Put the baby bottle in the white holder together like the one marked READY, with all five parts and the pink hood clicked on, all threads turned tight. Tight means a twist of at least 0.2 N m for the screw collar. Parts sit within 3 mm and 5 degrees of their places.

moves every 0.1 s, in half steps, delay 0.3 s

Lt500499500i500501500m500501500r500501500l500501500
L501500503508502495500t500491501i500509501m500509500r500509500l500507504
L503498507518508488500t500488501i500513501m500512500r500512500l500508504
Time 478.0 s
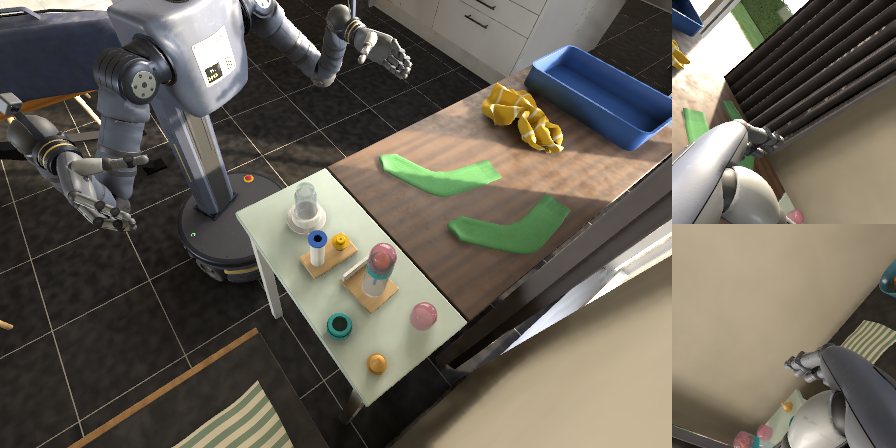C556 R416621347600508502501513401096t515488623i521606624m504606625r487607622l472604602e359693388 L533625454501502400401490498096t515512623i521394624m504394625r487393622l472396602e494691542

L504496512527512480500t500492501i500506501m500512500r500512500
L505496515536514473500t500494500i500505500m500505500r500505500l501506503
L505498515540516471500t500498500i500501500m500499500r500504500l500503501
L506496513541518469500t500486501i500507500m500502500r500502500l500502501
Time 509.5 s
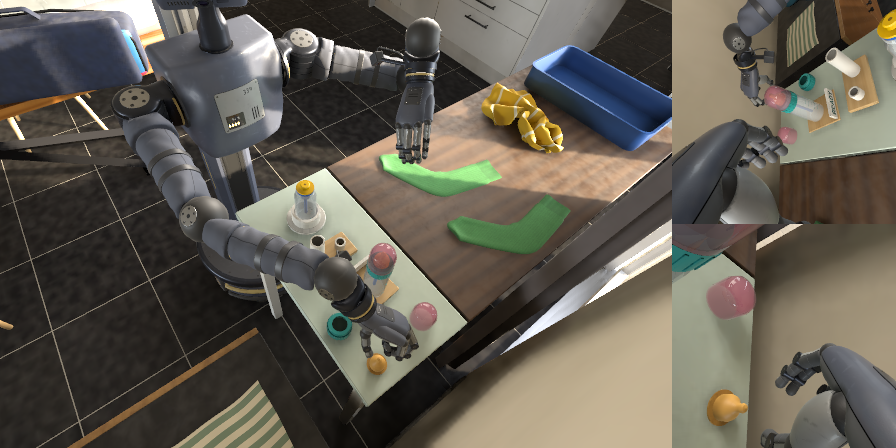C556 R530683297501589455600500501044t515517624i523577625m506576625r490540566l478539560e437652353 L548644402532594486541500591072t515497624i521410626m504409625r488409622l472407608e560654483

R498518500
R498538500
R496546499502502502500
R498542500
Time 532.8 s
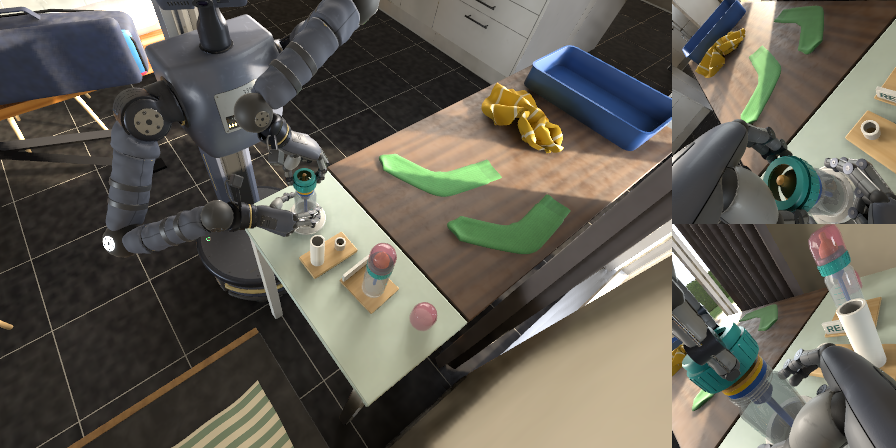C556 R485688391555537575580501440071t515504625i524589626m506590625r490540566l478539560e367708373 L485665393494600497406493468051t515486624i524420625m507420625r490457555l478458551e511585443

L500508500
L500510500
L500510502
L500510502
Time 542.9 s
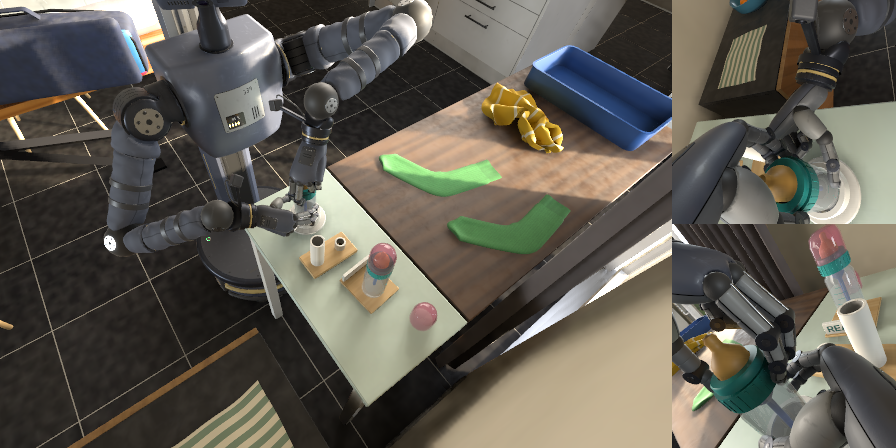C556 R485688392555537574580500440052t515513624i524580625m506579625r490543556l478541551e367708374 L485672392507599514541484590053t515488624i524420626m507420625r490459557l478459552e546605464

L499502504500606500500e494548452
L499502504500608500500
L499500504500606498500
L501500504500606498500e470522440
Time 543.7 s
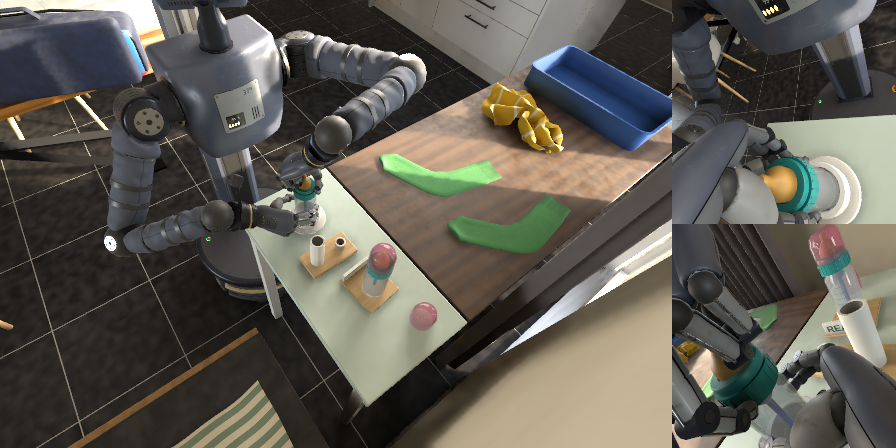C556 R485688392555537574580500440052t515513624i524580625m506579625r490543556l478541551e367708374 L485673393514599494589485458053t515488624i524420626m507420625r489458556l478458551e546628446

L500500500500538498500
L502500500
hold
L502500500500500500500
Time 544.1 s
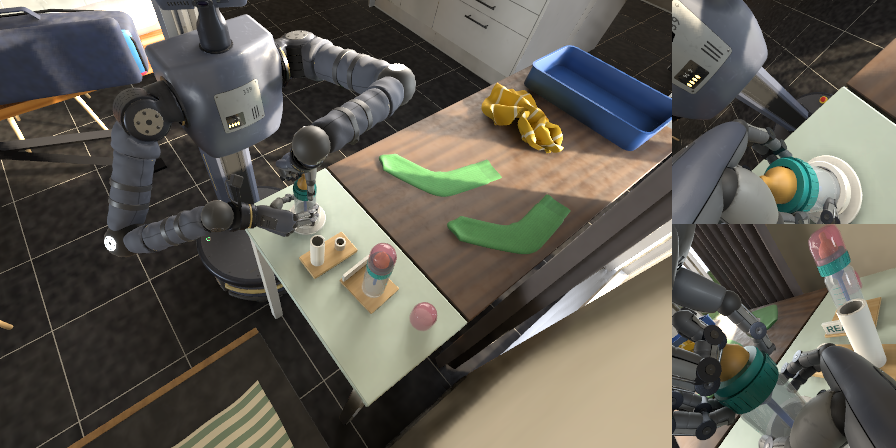C556 R485688391555537574580500440052t515513624i524580625m506579625r490543556l478541551e367708374 L485673393507599486547484413053t515488624i524420626m507420625r489458556l478458551e539629436

L500500500
hold
Rt502533493i498484498m500483496 Lt501488499i500506499m500506499
Rt503540489i498480497m500480494 L500502500t501500500i500500501m500501500
Rt503541488i498479496m499479493 Lt500501500i500498500m500499500
Rt503541488 L500500500t500502500i500497500m500497500
L500500500500478500500t500503500i500496500m500496500
L498498500500436500500t500506500i500494500m500494500r500501502l500500502e523494527
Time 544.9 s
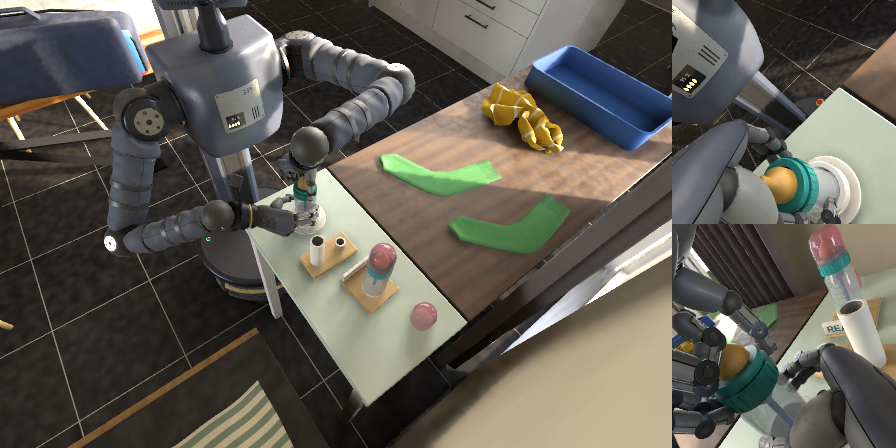C556 R485688391555537574580501440051t515513624i524580625m506579625r490543556l478541551e367708374 L485673393507599486543485411055t515490624i524419626m506419625r489458556l478458551e538628436

L498498500500408500500t500504500r501503503l500501504
L498500498498400500500r500501506e536486553
L498500498498400500500t501500500r500500504l501502505
L498498498500398500500r500500503e531478558
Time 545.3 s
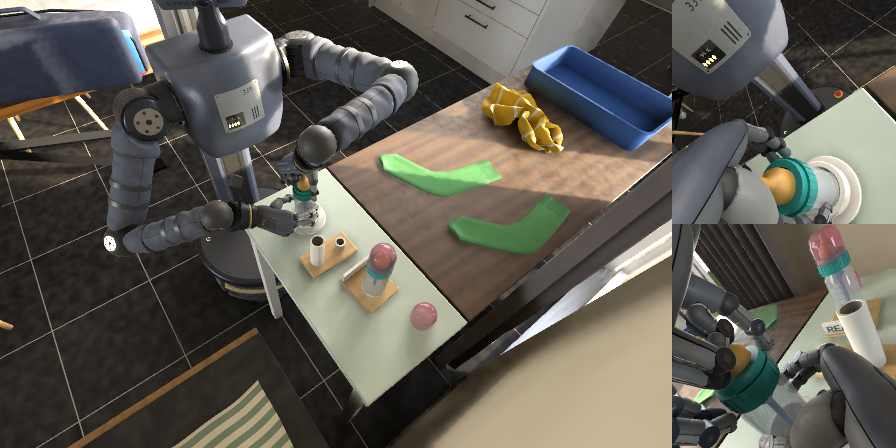C556 R485688391555537575580500440051t515513624i524580625m505579625r490543556l478541551e367708374 L485673393511599489569484429065t514494625i524414626m507414625r490459557l478459553e540628438

L500498498500398500500r500500502l501501503
L501498496498400502500r500500502e519464557
L501500496498400502500t500499500r500500502
L500500498500398500500r500500502l500500501e498440547
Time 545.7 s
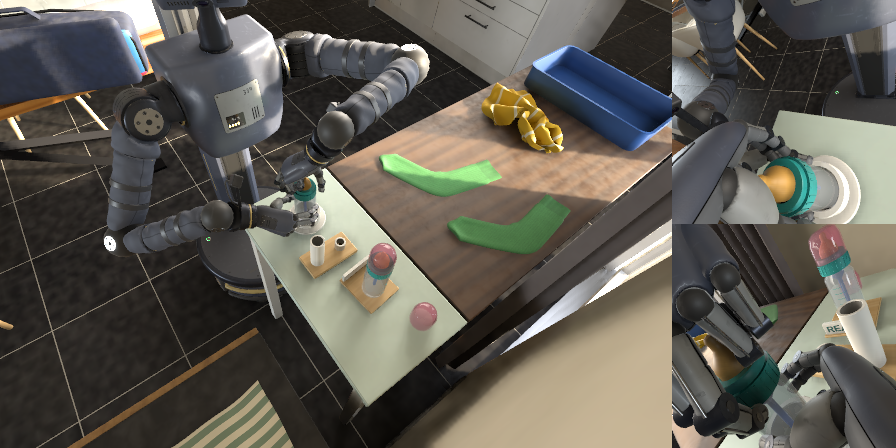C556 R485688391555537575580500440051t515513624i524580625m505579625r490543556l478541551e367708374 L485673393516599499598484488067t515495624i524412626m507412625r490460562l478461558e547624450

L500500498500400500500r500500502
L500498498500404500500e470416528
L502498498500408502500e453410519
L502498498500408500500
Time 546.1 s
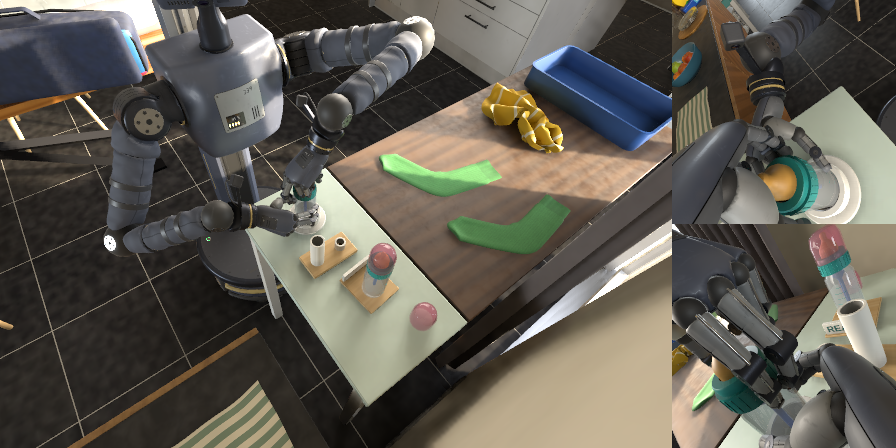C556 R485688391555537575580500440051t515513624i524579625m505579625r490543556l478541551e367708374 L486673392512599511572483567067t515494624i524412626m507412625r490460565l478461559e549614461

L502500500500406500500
L502500500500402500500e432432484
L502500500500400500500
L502500500500398500500e419448469
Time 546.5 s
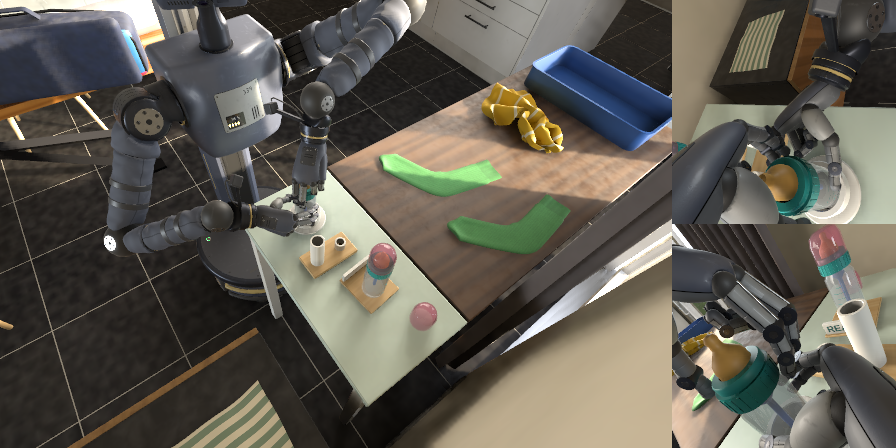C556 R485688392555537575580500440051t515513624i524579625m505579625r490543556l478541551e367708374 L486673393502599516511484598067t515494624i524412626m507412625r490460566l478461560e540596465

L502500500498398500500e435472458
L502498500498398500500e459498451
L502500502500408500500
L500500502502446500500
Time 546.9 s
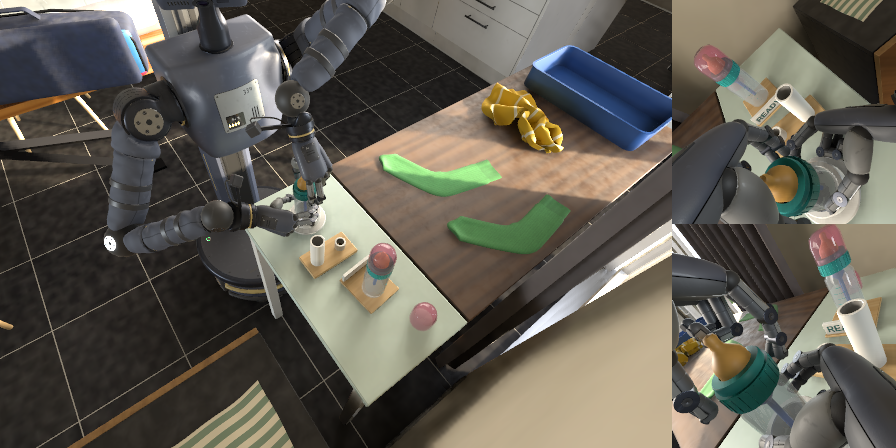C556 R485688392555537575580500440051t515513624i524579625m505579625r490543556l478541551e367708374 L486673393491599513440484578067t515494624i524412626m507412625r490460566l478461560e525583461

L500500502500482500500
hold
L500500500
Lt500495500i500503500m500505500
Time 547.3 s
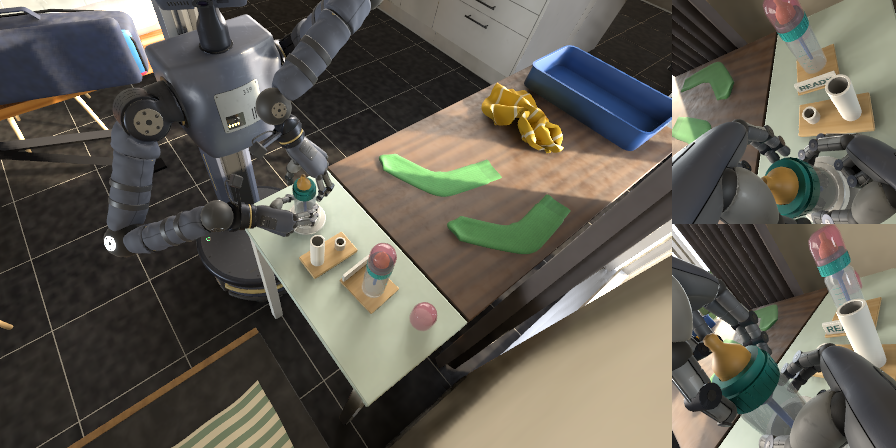C556 R484687391555537575580500440051t515513624i524580625m505579625r490543556l478541551e367708374 L486673393486599506408485537067t515494624i524412626m507412625r490460566l478461560e516582452

L498502500
L500502500502500500500i500503500m500505500
Lt500501500i500503500m500505500
Li500503500m500505500
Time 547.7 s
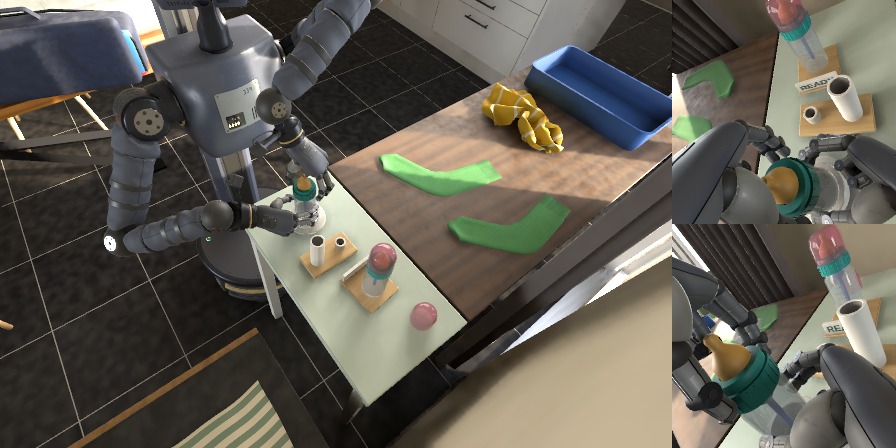C556 R485688391555537575580500440051t515513624i524579625m505579625r490543556l478541551e367708374 L486673393486599505408485536065t515493624i524413626m506413625r490460566l478461560e516582452

L498498500i500504500m500505500
Li500504500m500500499
Li500504500m500499500
L500500500500510500500i500505500
L498500498500548500500t500494500i500503500m500504500r500500499
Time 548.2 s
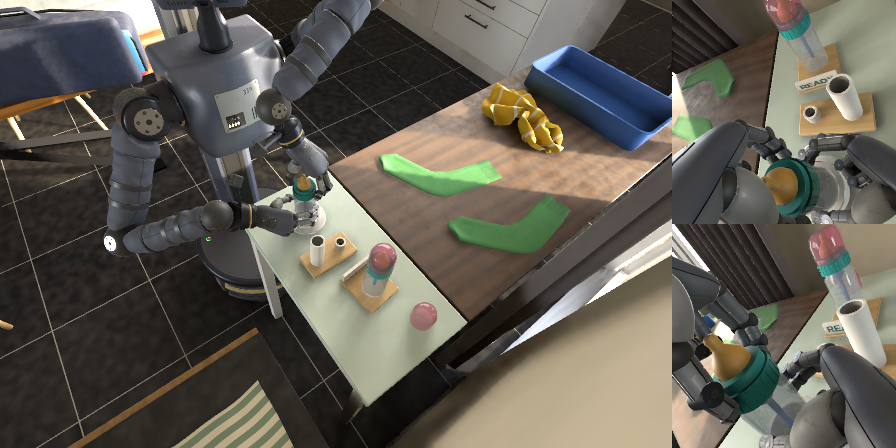C556 R485688391555537575580500440051t515513624i524579625m505579625r490543556l478541551e367708374 L486673393486599506408484536058t515492624i524418626m506420626r490460566l478461560e516582452

L496500497500586502500t500485499i499506499m500508498r500500497l501500497e559520533
L498500500500600502500t501478497i499510498m500511497
L498500500500602502500t501479497i499511498r500500497
L496500499500602500500t501478497i499514498m499512497r500500497l501499497e572550538
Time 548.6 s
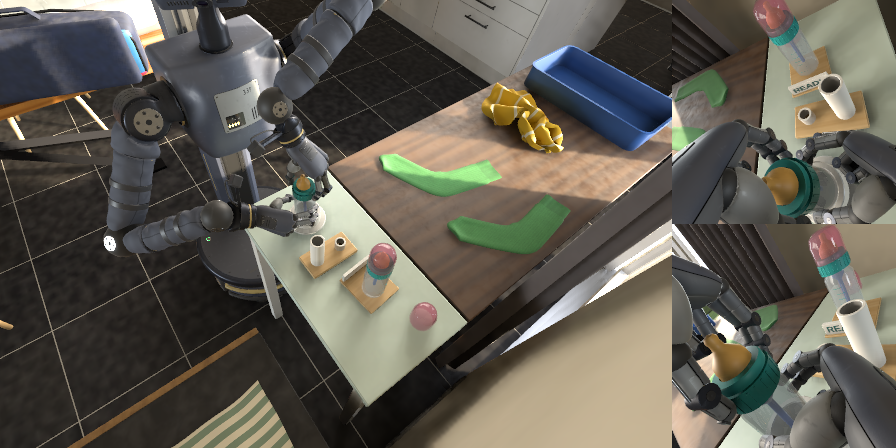C556 R484687391555537574580500440051t515513624i524579625m505579625r490543556l478541551e367708374 L486673392487599509415484550056t515492625i524420626m506420626r490460566l478461560e519583453

L496500499500602500500
L496500501500600502500r500500497l500500498
L496500501500598502500r500499497l500500498e569602504
L496500501498598500500e566628489
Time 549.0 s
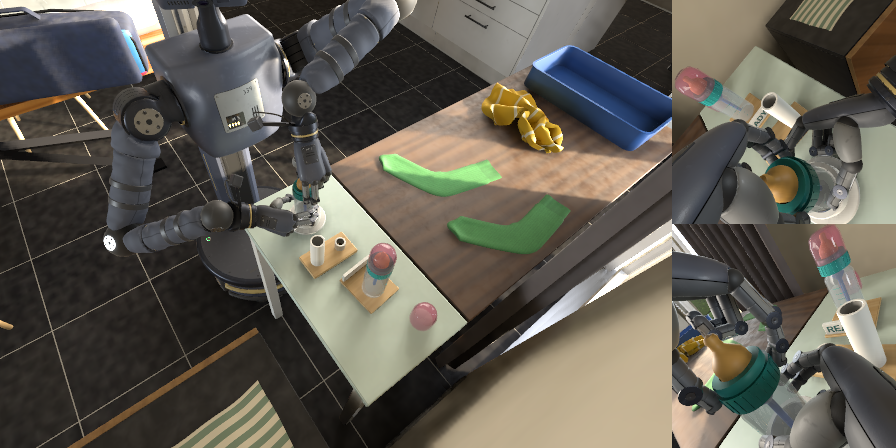C556 R485688392555537574580500440051t515513624i524579625m505579625r490543556l478541551e367708374 L486673392494599516466483592053t516489624i524420625m506421625r490460563l479461557e535592462

L500500502500598500500t500478497r500499498l500499498
Rt503542487m500480494 L499500504500600500500
L497500504500602500500
L497500504500604500500r500499499l500499499
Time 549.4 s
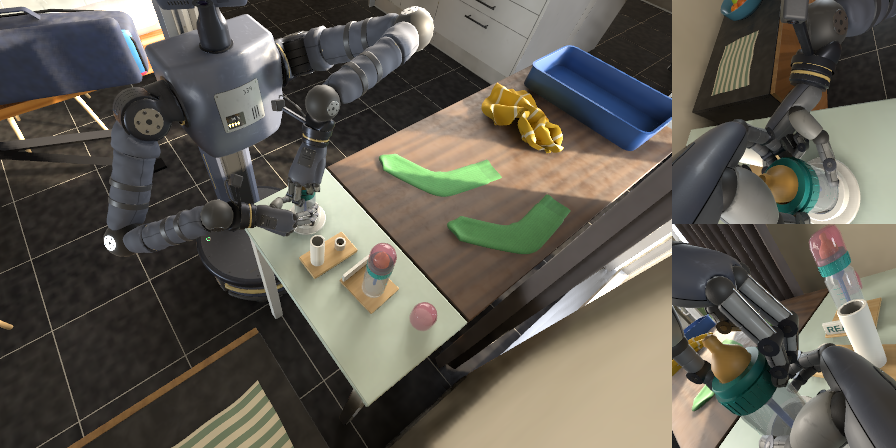C556 R485687392556537574580500440051t515513625i524579625m505579624r490543556l478541551e367708374 L485673392507599514547484587052t515489624i523421625m506422625r490459559l479460553e550613463

L499500504500604500500
L499500504500602500500e477528446
L499500504500600500500m501512498r499499499
L502500502500584500500
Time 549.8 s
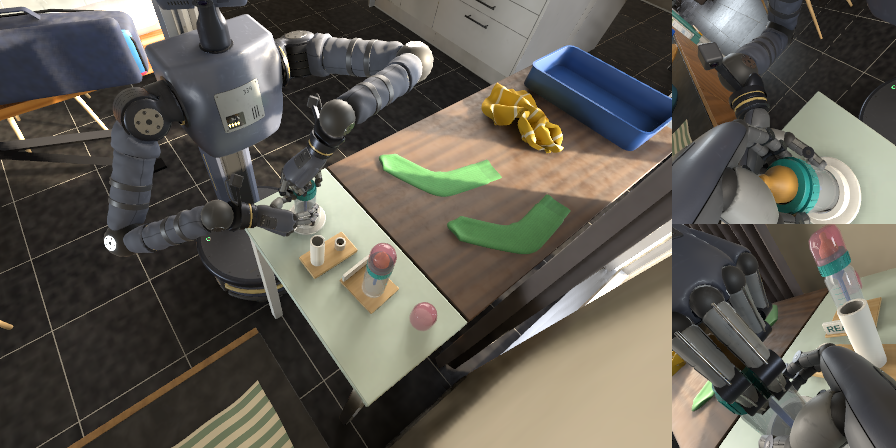C556 R485688392555537574580500440051t515513624i524579625m506579624r490543556l478541551e367708374 L485673393514599507591484539052t515489624i523421625m506421625r490459557l478459552e551627455

L502500500500562500500e476490468
L502500502500552500500
L502500502500550500500
L502500500500550498500
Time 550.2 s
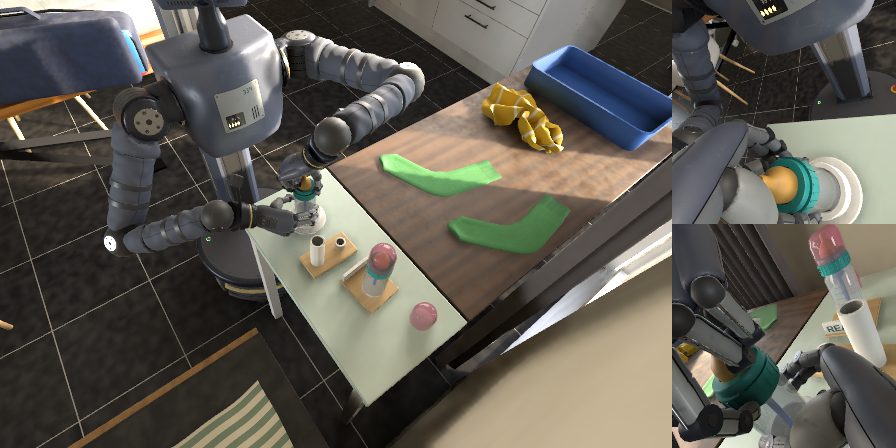C556 R485688391555537574580501440051t515513624i524579625m506579624r490543556l478541551e367708374 L485673393514599494590485460052t515489624i523421625m506421626r490458556l478458551e545633444

L502500502500550498500e480494477
L502500502500550500500
L504500503500550500500e482476486
L504500501500550500500e480454490
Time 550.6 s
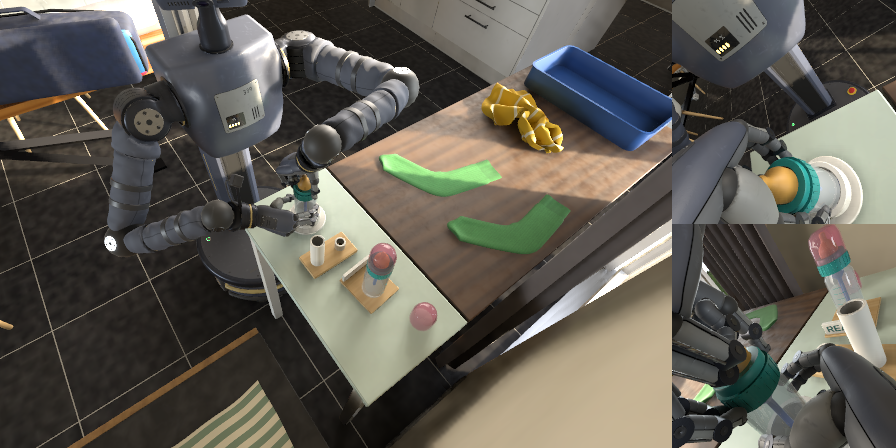C556 R485688391556537574580501440051t516513625i524579625m506579624r490543556l478541551e367708374 L485673393510599489568485428052t516489624i523421625m506422626r490457556l478458551e541632438

L502500500498548498500t495477496i500513498e477450491
L500500500498532498500
Rt500541487m500481495
L502500498500504500500t492478496m500510497
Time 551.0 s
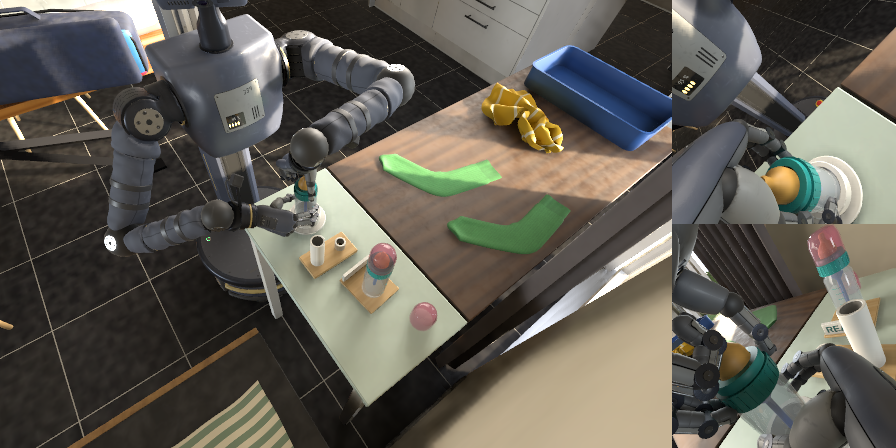C556 R485688391556537574580500440051t516513625i524579625m506578624r490543556l478541551e367708374 L485673393505599486537485408052t518489625i523421625m506422626r490457556l478458551e537627435

hold
hold
L500498500t493482498i500511499m501508498
Rt498535491i499482498m501484497 Lt497493500i500504500m500503500
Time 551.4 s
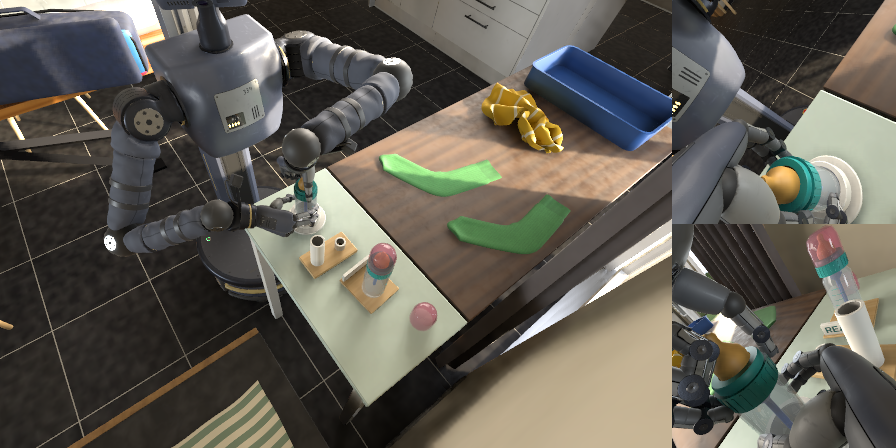C556 R485688391556537574579500439050t517514625i524579625m506578624r490543556l478541551e367708374 L485673393503599486524485404052t520489624i523421625m506423625r490457556l478458551e535624434

Rt497531493i499485498m501486498 Lt500501500i500499500m500499500
Rt497527494i499486498m501487498 L500494500t500502500i500498500m500498500
Rt497524495i499486498m500487497 L500478498t500503500i500498500m500497500e495482503
Rt498522495i499487498m500487497 L500460498t500504500i500497500m500497500e493470505
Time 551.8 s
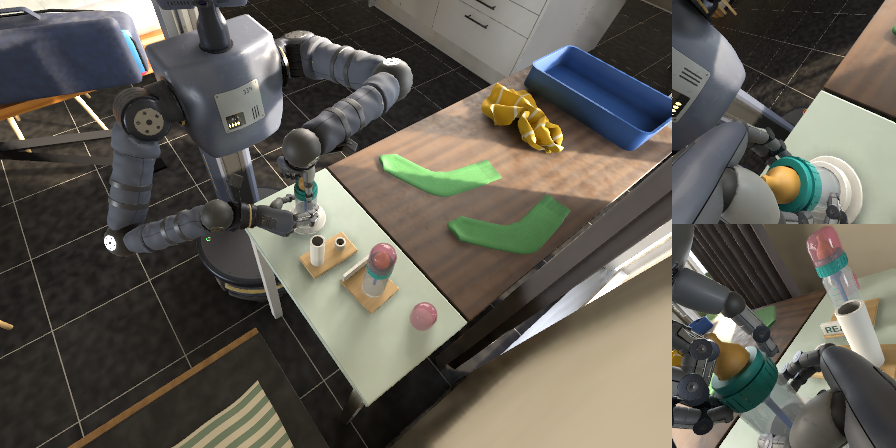C556 R485688391556537574579501439051t516514625i524580625m506579625r490543556l478541551e367708374 L485673393503599486524485404053t520490625i523420626m505422626r490457556l478458551e535624434

Rt498521496m500488497 L500440500t498505500i500493500m501491500r500501504l500501503e488450510
Ri499489499m500489498 L502424498498498500500t497503500i501494500m501491499e485440513
Rt500521497 L515422487496486501500t496501500i501497500m501495500r501503504l501503504e488450516
Ri498490499m499490498 L531432470493472503500r500501505l501502503
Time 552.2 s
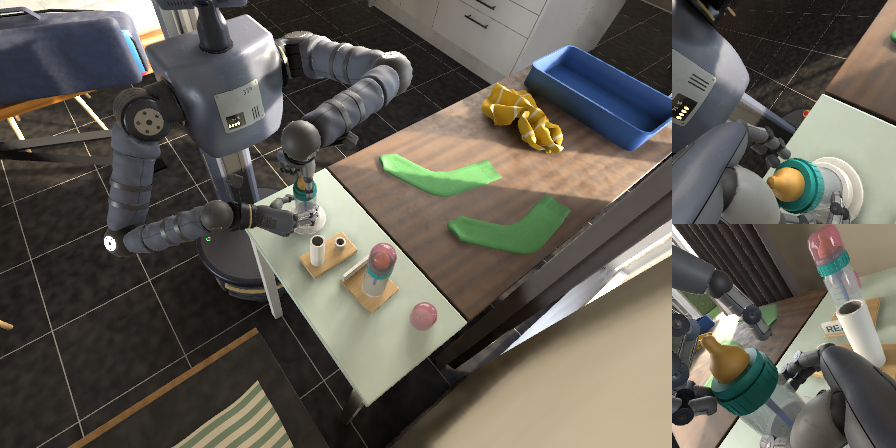C556 R485687391555537575580501440051t514513624i524580625m507579625r490543556l478541551e367708374 L485667393503599485523485404061t520493625i523416626m505417626r490458556l478458551e534621435

Rt501520497 L549458453489458506500m500501500l501501503
L559484443486448507500r500499503e517502516
Ri499490499 L564496438484444507500r500500502l500500502e517506516
L563496436482442506500r500500502e516508513
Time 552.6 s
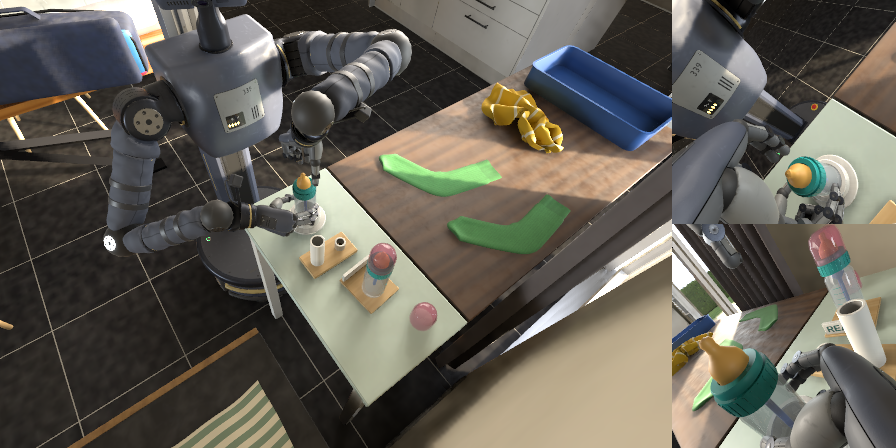C556 R484687391555537575580501440052t513513624i524580625m507579625r490543556l478541551e367708374 L490651388504598482538481409069t516495625i524411626m506411626r490460563l479461556e532610438

L562498437482442506500l500500502e515512507
L562498437484442507500
L563498436484442509500
L561496435482442506500
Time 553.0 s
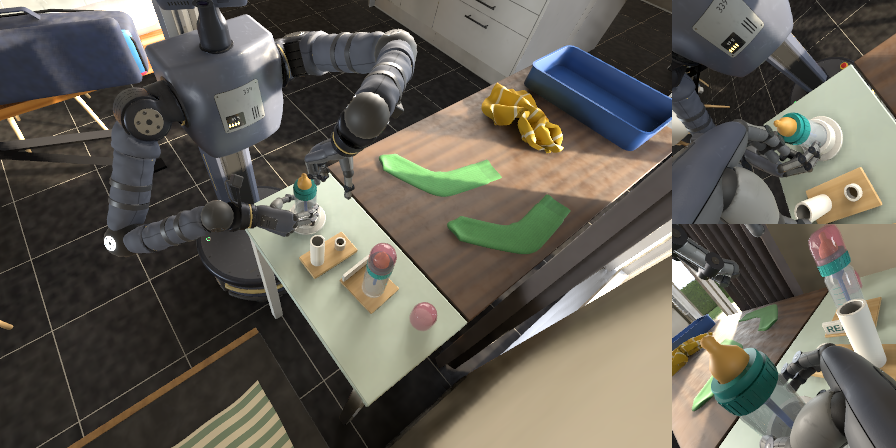C556 R485688391555537575580501440052t514513624i524580626m506579625r490543556l478541551e367708374 L502650376508596474569476432069t516495625i524411626m506411625r490460565l478461559e536611441

L560496437482442506500
Rt501519498 L561496435482444506500e500504498
L563496436482444506500e497502495
L561496435482442506500e495504493
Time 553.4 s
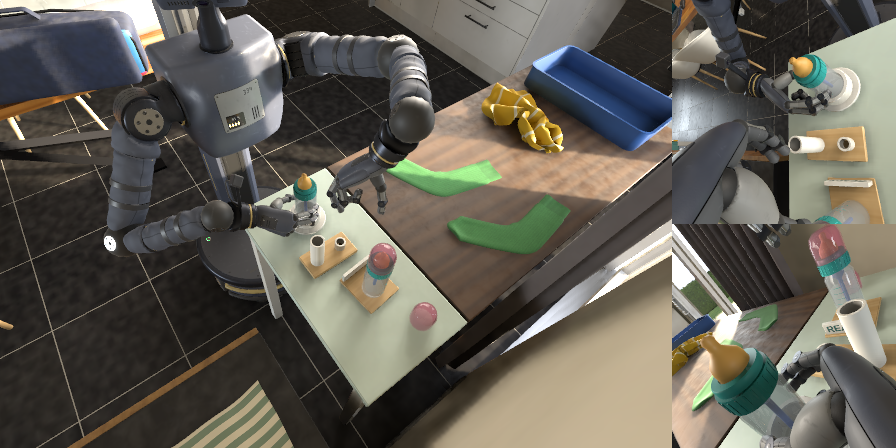C556 R485688391555537575580501440052t514513624i524580626m506579625r490543556l478541551e367708374 L517649361516594468593475472069t516495625i524411626m506411625r490460566l478461560e538615441

L559498435482442506500e494506489
L559496433482442506500e488506481
L559498433482442506500e483506476
L559502433484442507500
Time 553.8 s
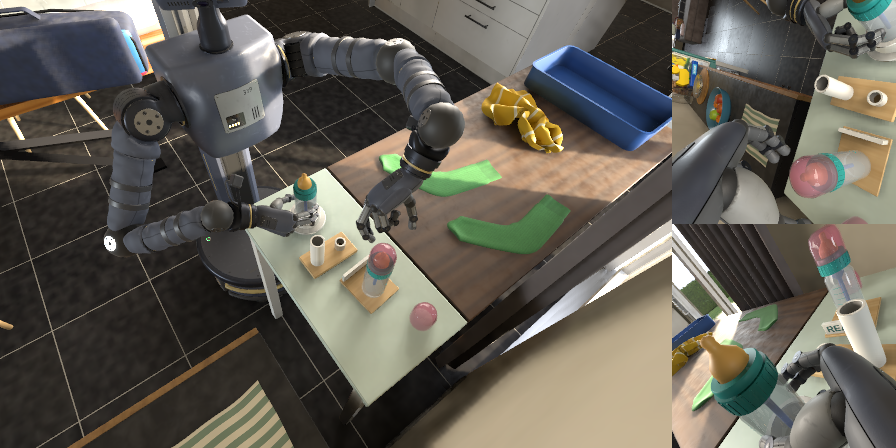C556 R485688391555537575580501440052t514513624i524580626m506579625r490543556l478541551e367708374 L533648345526590466595481523069t516495625i524411626m506411625r490460566l478461560e537616440

L559514433485444505500
Rt502520497 L556532436485446505500
L544560448487458503500
L530582465489472502500
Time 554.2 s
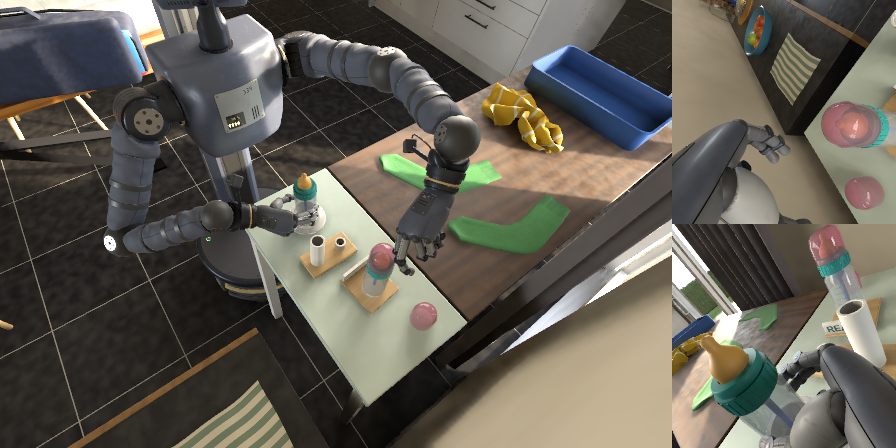C556 R485688391555537574580501440052t514513624i524580626m506579625r490543556l478541551e367708374 L547648331536588469576491564069t516495625i524411626m506411625r490460566l478461560e533618434

L514590482494486501500
L503586495498496500500e519530506
L498574498
L496562499
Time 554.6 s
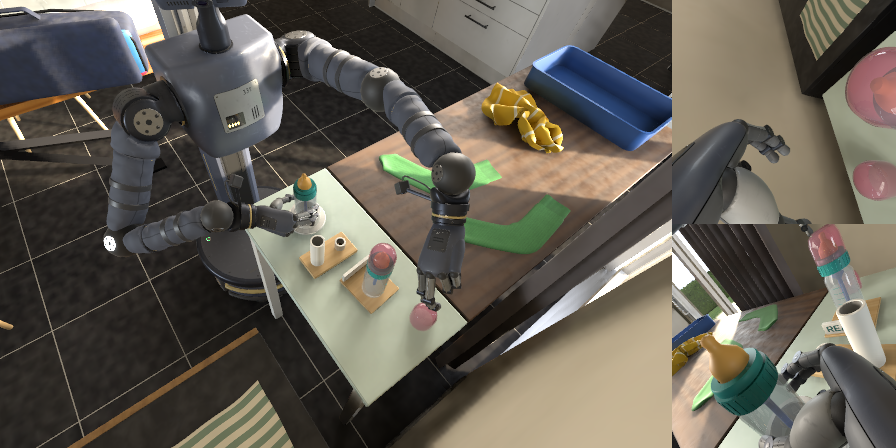C556 R485688391555537575580501440052t515513624i524580626m506579625r490543556l478541551e367708374 L556659322541587473556499583069t515495625i524411626m506411625r490460566l478461560e529626428

L498550502
L500538502
L500520500
L498506500
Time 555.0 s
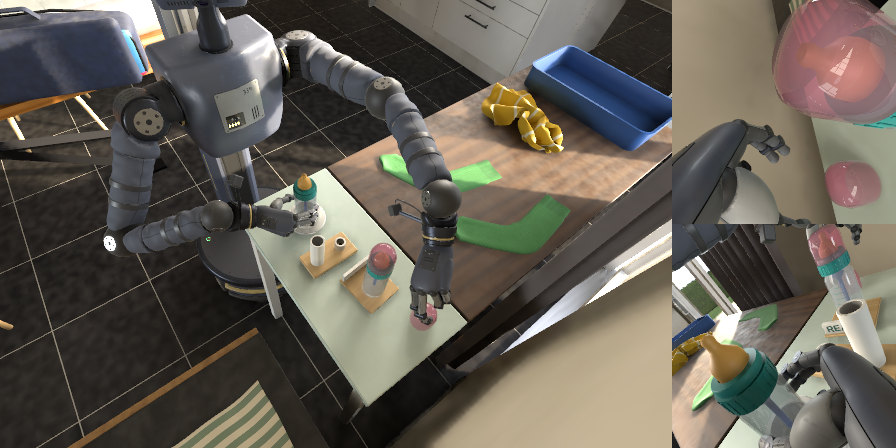C556 R485688391555537575580501440052t515513624i524580626m506579625r490543556l478541551e367708374 L556677321542587473555500584069t516495625i524411626m506411625r490460566l478461560e532632429

hold
hold
hold
L500500500
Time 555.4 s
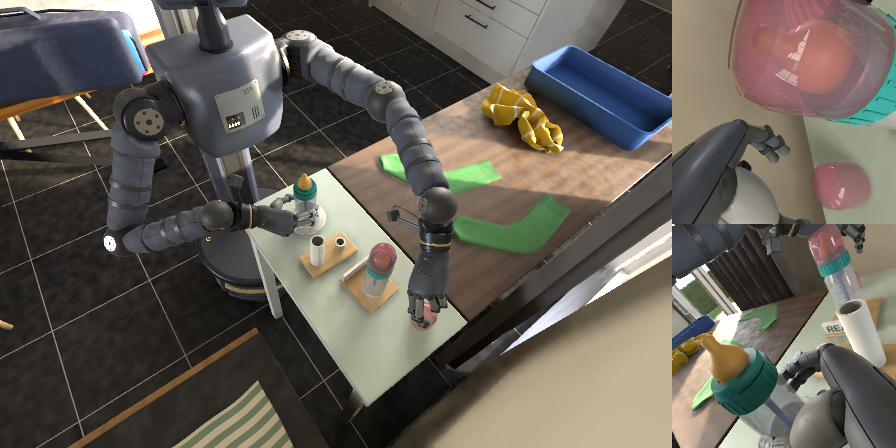C556 R485688391555537575580501440052t515513624i524580626m506579625r490543556l478541551e367708374 L556681321542587473555500584069t515495625i524411626m506411625r490460566l478461560e533635430

L502510500
L504528503500498500500
L505542503
L504546501498498500500
L502542500
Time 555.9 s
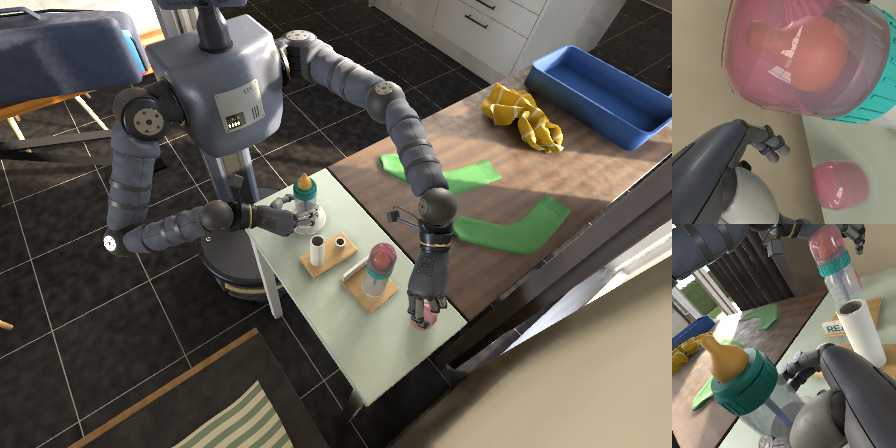C556 R485688391555537575580501440052t515513624i524580626m506579625r490543556l478541551e367708374 L556682321542587473555500584069t515495625i524411626m506411625r490460566l478461560e533636430

L500538500
L500534500
L500530500
L500524502
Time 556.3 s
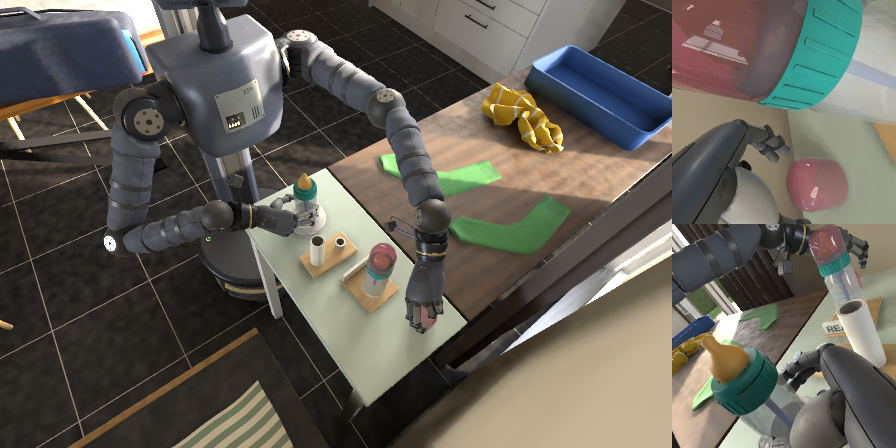C556 R485688391555537575580501440052t515513624i524580626m506579625r490543556l478541551e367708374 L557693322542587473553500585069t515495625i524411626m506411625r490460566l478461560e534641430

Re502500500 L500518502e496504497
L500514500
hold
hold
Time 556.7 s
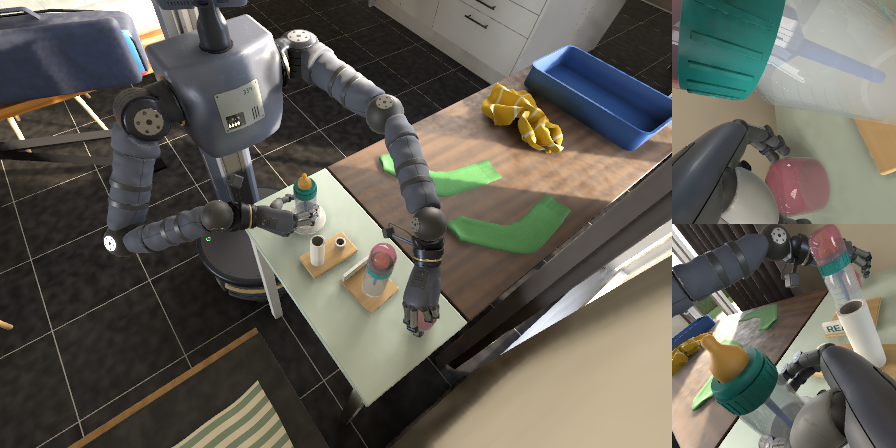C556 R485688391555537575580501440052t515513624i524580626m506579625r490543556l478541551e367708374 L557699322542587473554500584069t515495625i524411626m506411625r490460566l478461560e534645430

hold
hold
L500498502t500496500i500503500m500504500
L499496504i500504500m500505500
Rt503520497 L499496504500502500500t499496500i500504500m500505500
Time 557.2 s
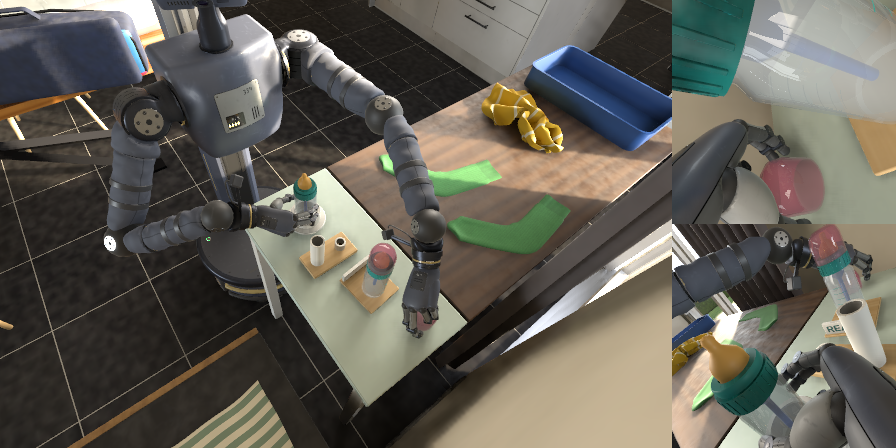C556 R485688391555537575580501440052t515513624i524580626m506579625r490543556l478541551e367708374 L557700322542587473554500584069t515495625i524411626m506411625r490460566l478461560e534645429

Lt499496500i500504500m500505500
Lt500496500i500504500m500505500
Lt500496500i500504500m500505500
Lt500496500i500505500m500505500
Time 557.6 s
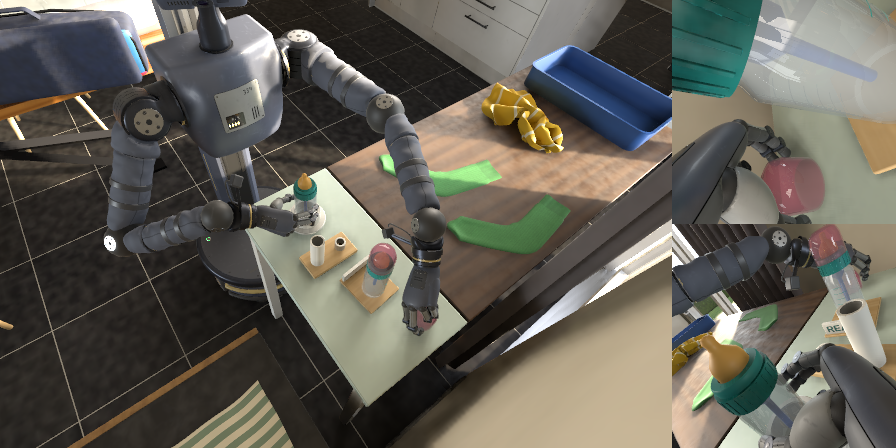C556 R485688391555537575580501440052t515513624i524580626m506579625r490543556l478541551e367708374 L557699322542587473554500584060t515491625i524415626m506416625r490460566l478461560e534644430

Lt500501500i500505500m501500500
Li500500499m500501500
Lt501483498i499506499m500508498r500500499l501499499
Lt503466493i499514498m499516496r500500497l501500497
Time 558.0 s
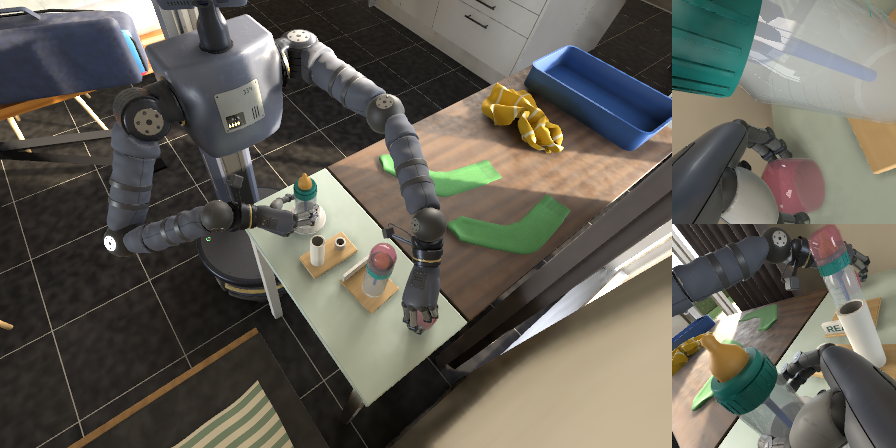C556 R485688391555537574580500440052t516513624i524580626m506579625r490543556l478541551e367708374 L557700322542587473554500584054t515489625i524419626m506420626r490460566l478461560e534644430

Lt504456487i498521496m499521493l501500497
Lt503458488r500500497l501500497
Lt503457486i498524495m500523492r500500497l501500497
hold
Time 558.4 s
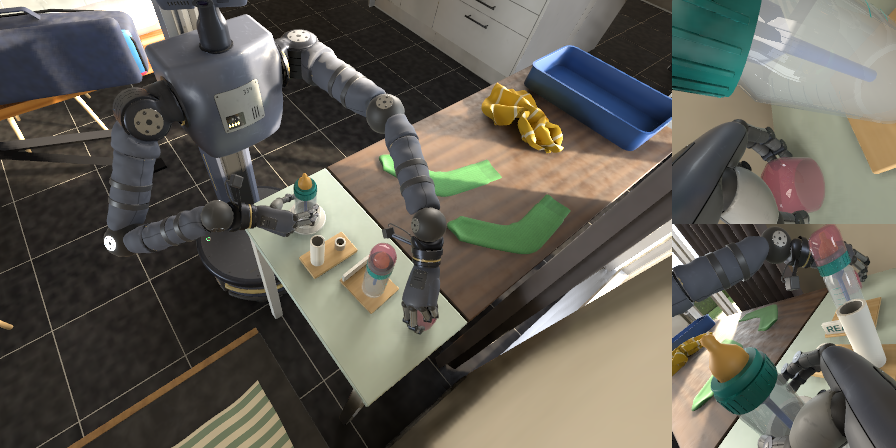C556 R485688391555537574580500440052t516513624i524580626m506579625r490543556l478541551e367708374 L557700322542587473554500584051t515487624i524421625m506421625r490459565l479461559e534644430

Lr500500497l500500498
L500496500
L500478500i497523495r500499497l500499498
L500454500
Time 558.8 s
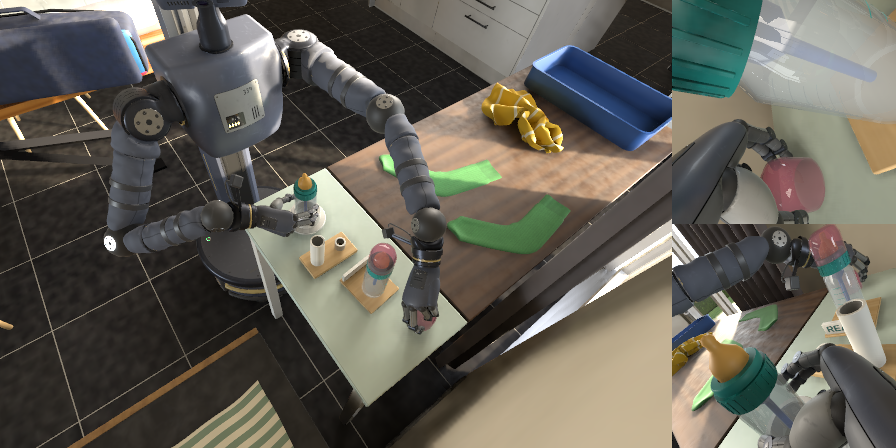C556 R485688391555537574580500440052t516513624i524580626m506579625r490543556l478541551e367708374 L557700322542587473554500584049t515486624i524421625m506422625r490460561l479461555e534644430

Rt501520497 L500432500
L500418502r500499498l500499499
L500404500e492446498
L500396500
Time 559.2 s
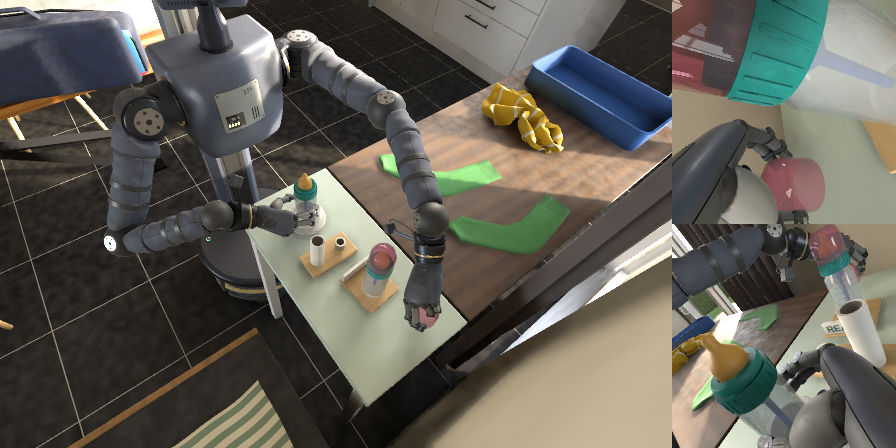C556 R485688391555537575580501440052t516513624i524580626m506579625r490543556l478541551e367708374 L557695322542587473554500584049t515486624i524421625m506422625r490459558l479460553e535642430

L498392500r499499499l500499499
L498394502
L492396509
L482400517
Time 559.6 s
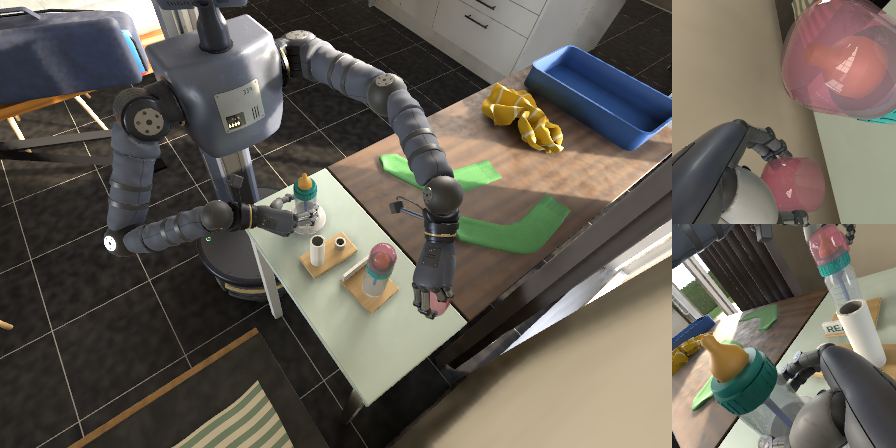C556 R485688391555537575580501440052t516513624i524580626m506579625r490543556l478541551e367708374 L557674322542587473554500584049t515486624i524421625m506422625r490458556l479459552e533631430

L467420532e516438538
L456444546e532434562
L444468560
L432484570502500500500
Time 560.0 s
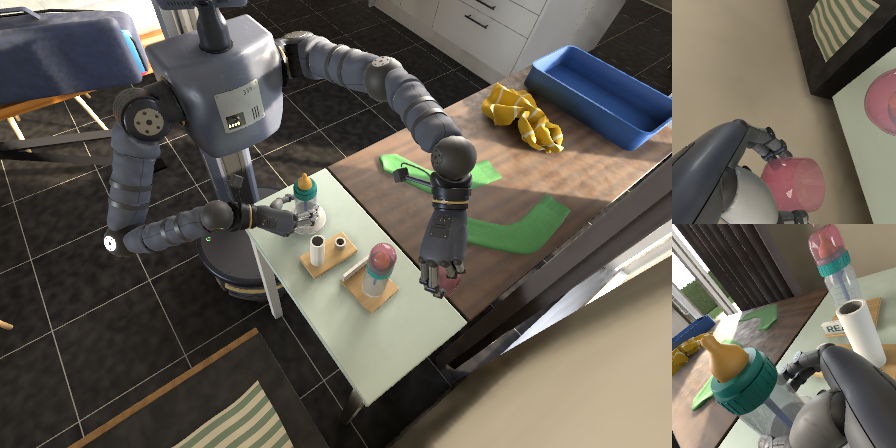C556 R485688391555537575580501440052t516513624i524580626m506579625r490543556l478541551e367708374 L555651324542587473554500584049t515486624i524421625m506422625r490458556l478458551e530621431

L425496574
L421502575e513448572
L422502578e504448568
L422500578e499454561
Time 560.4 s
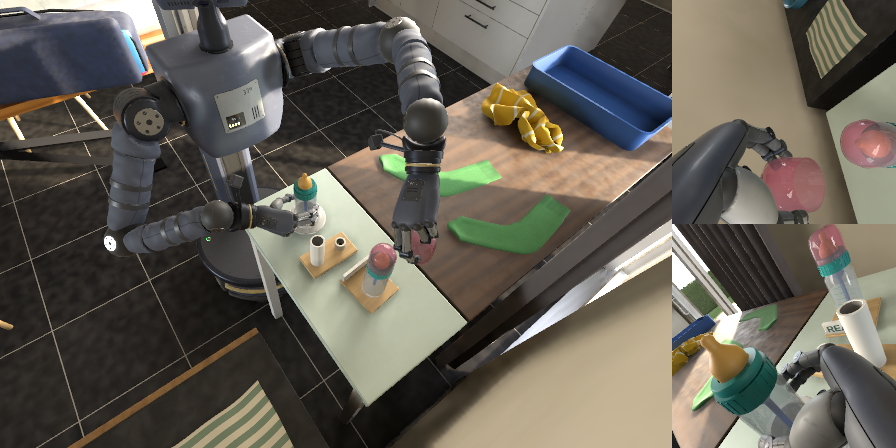C556 R485688391555537575580501440052t516513624i524580626m506579625r490543556l478541551e367708374 L541643338543586473554500584049t515486624i524421625m506422625r490458556l478458551e538607447

L423502576502500502500e494460556
L423502574e489460553
L423502576e483462550
L423500576e482464547
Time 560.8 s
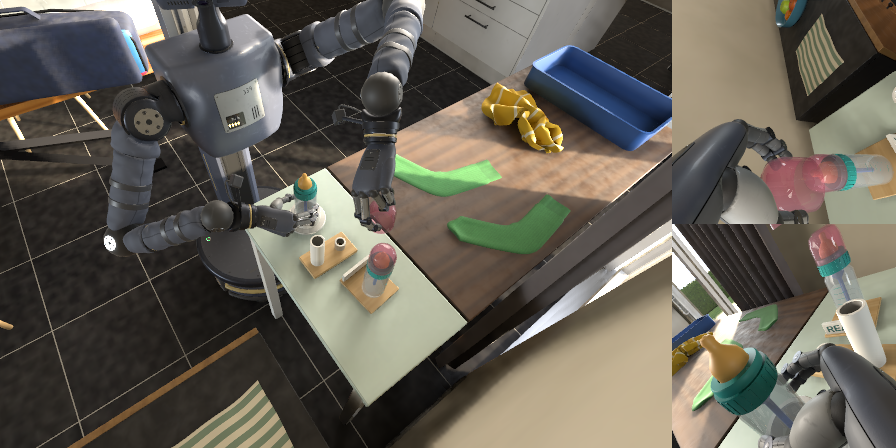C556 R485688391555537575580501440052t515513624i524580626m506579625r490543556l478541551e367708374 L523643355542586473554500584049t515486624i524421625m506422625r490458556l478458551e539596462

L425500576e479466543
L425500574e477466542
L425500574e473468539
L425502574e472470537
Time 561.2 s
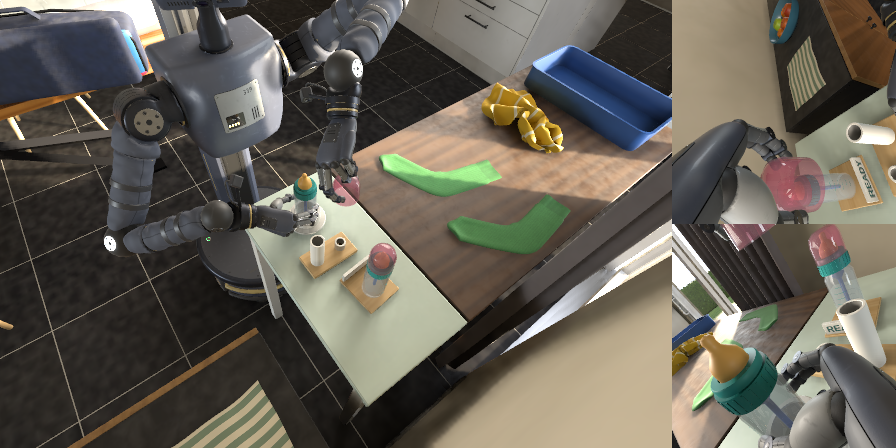C556 R485688391555537575580501440052t515513624i524580626m506579625r490543556l478541551e367708374 L506643372542587473554500584049t515486624i524421625m506422625r490458556l478458551e536588473

L435518564e486484519
L453542547e501500496
L474558527e504506480
L490562508e504506472
